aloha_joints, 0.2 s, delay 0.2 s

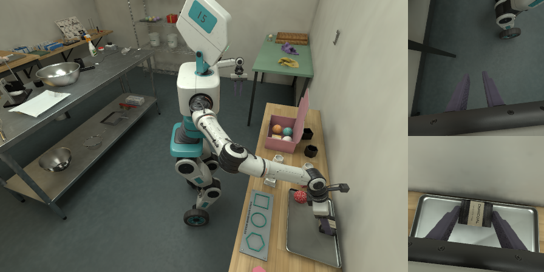R joints 97 73 -115 71 -94 48 -156, 559 -612 36, 43 -17 -88, -37 -93 0, 75. L joints -14 71 20 103 85 -98 -82, 341 472 29, 0 -21 -98, -100 -1 0, 30. Torso joints 336. Base. Camera 70 -1004 852, -1 76 -65, 100 -1 -3
[-0.250, 1.231, 0.355, 1.794, 1.479, -1.707, -1.436, 0.23, 1.701, 1.269, -2.008, 1.243, -1.633, 0.835, -2.717, 0.58, 0.336, 0.000, 0.000, 0.000]

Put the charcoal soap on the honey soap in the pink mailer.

[-0.250, 1.231, 0.356, 1.794, 1.479, -1.707, -1.437, 0.23, 1.878, 1.437, -1.919, 1.503, -1.754, 1.094, -2.647, 0.54, 0.336, 0.000, 0.000, 0.000]
